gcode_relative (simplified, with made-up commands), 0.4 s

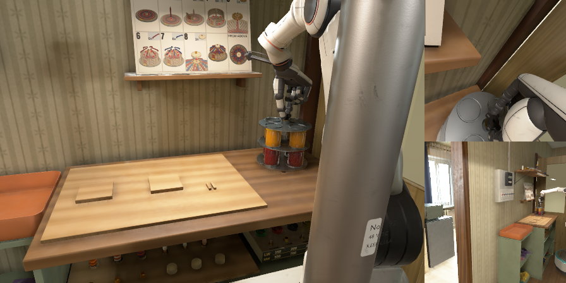R 707 -253 201, 1 0 -100, 44 -90 0, 14, tips 11 41 174, 24 89 180, 9 64 89, -14 61 79, -31 60 72. Base. Camera -219 321 443, 90 -28 -32, -30 -96 1

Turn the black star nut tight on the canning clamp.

G91 G1 X0.1 Y0.4 Z0.0 A0.0 B0.0 C0.0 S40.9
M100 (thumb) 10.2 -15.9 1.9
M100 (index) -3.5 22.0 -2.7
M100 (middle) -0.9 -2.9 13.0
M100 (ring) 0.4 -3.2 7.7
M100 (little) 0.4 -3.6 9.6
